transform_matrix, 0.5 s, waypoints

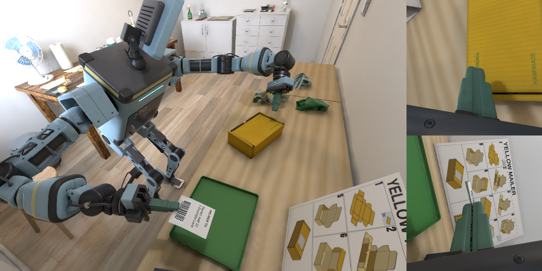R 604 -392 147, 91 41 -8, 7 2 100, 0. L 720 176 144, 11 -69 -71, -70 45 -55, 0. Base. Camera 817 -541 594, -42 63 -66, 86 50 -7
right matrix: -0.406 0.074 0.911 0.604 0.914 0.022 0.405 -0.392 0.010 0.997 -0.076 0.147; gripper: 0.000
left matrix: -0.702 -0.703 0.115 0.720 -0.566 0.452 -0.690 0.176 0.433 -0.549 -0.715 0.144; gripper: 0.000
base: 0.000 0.000 0.000

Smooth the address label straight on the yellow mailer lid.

right matrix: -0.402 0.078 0.912 0.608 0.915 0.023 0.402 -0.323 0.010 0.997 -0.080 0.144; gripper: 0.002
left matrix: -0.701 -0.704 0.114 0.720 -0.566 0.452 -0.690 0.175 0.434 -0.548 -0.715 0.144
